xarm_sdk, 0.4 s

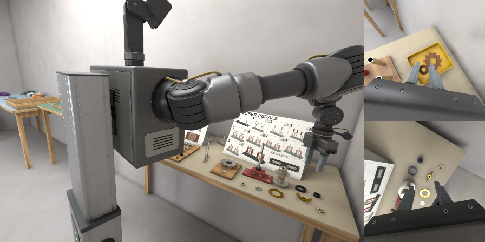R 588 -444 152, 0 0 -100, -61 -79 0, 51. L 528 761 135, 27 55 -79, 90 -43 0, 24. Base. Camera -235 -571 488, 64 72 -27, 76 -65 5
right.set_servo_cartesian([587.8, -444.3, 151.9, 180.0, -0.2, -37.6])
right.set_gripper_position(390)
left.set_servo_cartesian([528.4, 761.0, 134.6, -179.9, -38.0, 64.2])
left.set_gripper_position(183)
base.move(0.0, 0.0, 0.0)

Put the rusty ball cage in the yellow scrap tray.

right.set_servo_cartesian([587.5, -444.3, 152.0, 180.1, -0.2, -37.7])
left.set_servo_cartesian([528.1, 760.3, 63.0, -179.8, -38.0, 72.8])
left.set_gripper_position(99)
